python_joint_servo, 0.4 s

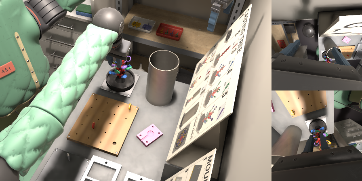R joints 106 17 -80 119 -69 81 0, 483 178 163, -8 23 -97, -97 -24 2, 22. L joints 145 54 -124 94 120 -100 34, 721 416 321, 0 0 -100, 0 -100 0, 110. Torso joints 462. Camera 950 -413 899, -35 55 -76, 81 58 5
right.servo_j([1.852, 0.295, -1.400, 2.071, -1.202, 1.407, 0.004])
right.gripper.move(0.022)
left.servo_j([2.524, 0.934, -2.171, 1.649, 2.099, -1.742, 0.595])
left.gripper.move(0.110)
torso.move(0.462)

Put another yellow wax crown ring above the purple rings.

right.servo_j([1.844, 0.265, -1.401, 2.068, -1.227, 1.390, -0.005])
right.gripper.move(0.021)
left.servo_j([2.523, 0.933, -2.170, 1.649, 2.099, -1.742, 0.596])
